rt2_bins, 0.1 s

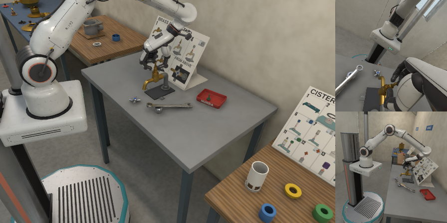R 537 148 981, -5 1 -100, -99 10 5, 11, tips 24 44 155, 25 90 157, 9 61 103, -14 57 91, -31 56 83. Base. Camera 223 -875 1570, 28 73 -62, 94 -33 4

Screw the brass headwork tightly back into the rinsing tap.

0 128 127 128 129 128 164 236 128 128 128 128 128 128 128 128 128 128 128 129 128 128 129 128 128 128
